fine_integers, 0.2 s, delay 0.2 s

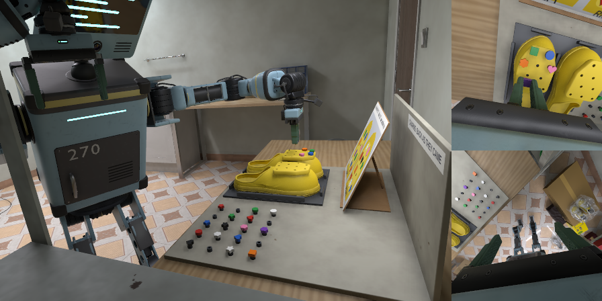R 419 -107 407, 0 0 -100, 0 -100 0, 110. L 408 604 152, 1 0 -100, 48 -88 0, 15. Base. Camera 1091 -239 440, -77 58 -28, 62 78 -10
41867,-10670,40725,31416,-2,41,11000,40774,60396,15191,-30416,-7807,-181,1498,0,0,0

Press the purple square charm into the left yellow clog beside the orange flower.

41865,-10669,40751,31416,-1,40,11000,40841,60296,13634,-30419,-7805,-186,46,3,-1,0
